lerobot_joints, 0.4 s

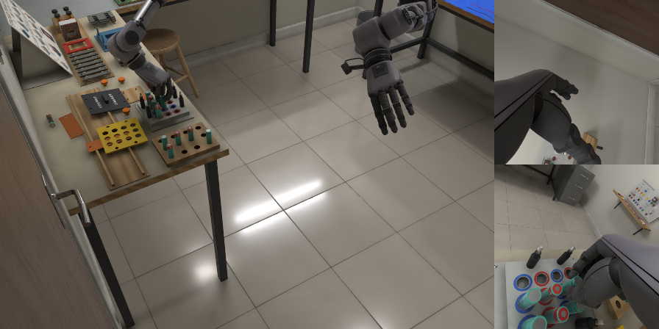R joints -12 36 77 75 -80 -114, 234 -427 878, 0 1 -100, -9 100 1, 11, tips 15 34 124, 22 59 125, 5 60 125, -12 42 56, -28 40 51. L joints -10 20 122 159 57 -169, 480 332 1126, 34 53 -78, -92 2 -39, 96, tips 15 12 123, 26 -105 124, 5 -106 125, -16 -106 122, -40 -102 103. Torso joints 706. Base. Camera 1366 306 1778, -68 -25 -69, -33 94 -2
{"right_j1.pos": -12.1, "right_j2.pos": 35.7, "right_j3.pos": 76.5, "right_j4.pos": 75.1, "right_j5.pos": -79.7, "right_j6.pos": -114.5, "right_grip.pos": 11, "right_thumb_x.pos": 15.1, "right_thumb_y.pos": 33.7, "right_thumb_z.pos": 124.1, "right_index_x.pos": 21.5, "right_index_y.pos": 59.1, "right_index_z.pos": 125.4, "right_middle_x.pos": 5.0, "right_middle_y.pos": 60.3, "right_middle_z.pos": 124.8, "right_ring_x.pos": -11.7, "right_ring_y.pos": 41.9, "right_ring_z.pos": 56.4, "right_little_x.pos": -27.8, "right_little_y.pos": 40.2, "right_little_z.pos": 51.0, "left_j1.pos": -9.9, "left_j2.pos": 19.8, "left_j3.pos": 122.1, "left_j4.pos": 158.7, "left_j5.pos": 56.6, "left_j6.pos": -169.4, "left_grip.pos": 100, "left_thumb_x.pos": 15.0, "left_thumb_y.pos": 12.0, "left_thumb_z.pos": 123.1, "left_index_x.pos": 25.9, "left_index_y.pos": -105.4, "left_index_z.pos": 124.4, "left_middle_x.pos": 5.0, "left_middle_y.pos": -106.2, "left_middle_z.pos": 125.3, "left_ring_x.pos": -16.1, "left_ring_y.pos": -106.3, "left_ring_z.pos": 121.7, "left_little_x.pos": -39.7, "left_little_y.pos": -102.0, "left_little_z.pos": 103.2, "t1.pos": 705.8, "forward.pos": 0.0, "left.pos": 0.0, "turn_left.pos": 0.0}

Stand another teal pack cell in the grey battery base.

{"right_j1.pos": -11.1, "right_j2.pos": 34.8, "right_j3.pos": 74.4, "right_j4.pos": 74.1, "right_j5.pos": -79.7, "right_j6.pos": -115.8, "right_grip.pos": 0, "right_thumb_x.pos": 16.1, "right_thumb_y.pos": 43.2, "right_thumb_z.pos": 121.2, "right_index_x.pos": 21.5, "right_index_y.pos": 54.0, "right_index_z.pos": 123.7, "right_middle_x.pos": 5.0, "right_middle_y.pos": 56.3, "right_middle_z.pos": 123.1, "right_ring_x.pos": -11.6, "right_ring_y.pos": 41.9, "right_ring_z.pos": 56.5, "right_little_x.pos": -27.4, "right_little_y.pos": 39.8, "right_little_z.pos": 51.2, "left_j1.pos": -9.9, "left_j2.pos": 19.8, "left_j3.pos": 122.1, "left_j4.pos": 158.7, "left_j5.pos": 56.6, "left_j6.pos": -169.4, "left_grip.pos": 100, "left_thumb_x.pos": 15.0, "left_thumb_y.pos": 11.9, "left_thumb_z.pos": 123.1, "left_index_x.pos": 25.9, "left_index_y.pos": -105.4, "left_index_z.pos": 124.4, "left_middle_x.pos": 5.0, "left_middle_y.pos": -106.2, "left_middle_z.pos": 125.3, "left_ring_x.pos": -16.1, "left_ring_y.pos": -106.3, "left_ring_z.pos": 121.7, "left_little_x.pos": -39.7, "left_little_y.pos": -102.0, "left_little_z.pos": 103.2, "t1.pos": 705.8, "forward.pos": 0.1, "left.pos": 0.1, "turn_left.pos": 0.0}
